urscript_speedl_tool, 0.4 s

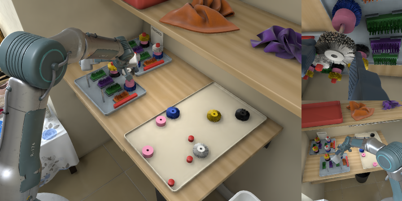R -134 701 899, -10 80 59, -99 0 -16, 54. Base. Camera 816, -1 70 71, 100 1 0

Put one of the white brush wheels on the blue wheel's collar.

speedl(in_tool([0.007, -0.003, 0.011, 0.00, 0.00, 0.00]), a=5)
rq_move(129)
set_base([0.000, 0.000, 0.000])
